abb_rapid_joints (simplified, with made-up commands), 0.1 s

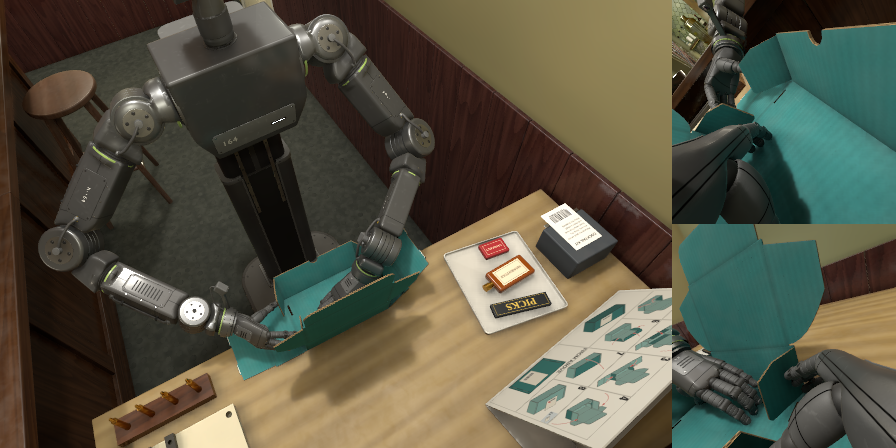R joints 20 57 -58 100 139 -13 -24, 435 -127 899, -10 87 -48, 99 12 0, 81, tips 13 -10 103, 17 89 104, 4 90 106, -11 90 102, -24 88 86. L joints 35 27 -59 90 -112 58 128, 449 19 847, 9 -2 -100, 4 100 -1, 81, tips 13 31 89, 18 -110 90, 3 -111 90, -11 -111 88, -26 -105 69. Torso joints 819. Base. Camera 887 -135 1818, -55 20 -81, 47 88 -10
T_ROB_R: MoveAbsJ [19.5,56.7,-58.5,100.4,139.3,-13.1,-24.0], v10, fine, tool0;
T_ROB_R: g_MoveTo 80.6;
T_ROB_R: Set_thumb [12.8,-10.3,103.3];
T_ROB_R: Set_index [17.3,89.1,104.1];
T_ROB_R: Set_middle [3.6,90.0,105.6];
T_ROB_R: Set_ring [-10.7,90.0,102.4];
T_ROB_R: Set_little [-23.7,87.7,85.9];
T_ROB_L: MoveAbsJ [34.5,26.9,-58.7,89.5,-112.1,58.3,127.6], v10, fine, tool0;
T_ROB_L: g_MoveTo 80.6;
T_ROB_L: Set_thumb [12.7,31.5,88.6];
T_ROB_L: Set_index [17.7,-109.8,90.0];
T_ROB_L: Set_middle [3.1,-111.3,90.4];
T_ROB_L: Set_ring [-10.7,-110.8,87.5];
T_ROB_L: Set_little [-25.9,-105.3,69.3];
Set_torso [819.5];
Set_base [0.0,0.0,0.0];

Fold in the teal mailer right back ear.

T_ROB_R: MoveAbsJ [23.4,53.9,-66.8,104.4,137.6,0.7,-20.1], v400, fine, tool0;
T_ROB_R: Set_thumb [13.1,-10.0,103.8];
T_ROB_R: Set_index [18.3,87.6,105.0];
T_ROB_R: Set_middle [3.6,90.4,104.9];
T_ROB_R: Set_ring [-10.8,90.3,102.1];
T_ROB_R: Set_little [-23.2,87.6,85.9];
T_ROB_L: MoveAbsJ [34.5,26.4,-59.2,88.5,-112.7,58.4,127.7], v40, fine, tool0;
T_ROB_L: Set_thumb [13.9,29.5,90.6];
T_ROB_L: Set_index [17.5,-109.8,90.4];
T_ROB_L: Set_middle [4.4,-102.8,95.3];
T_ROB_L: Set_ring [-10.6,-110.6,87.8];
T_ROB_L: Set_little [-25.5,-105.1,69.6];
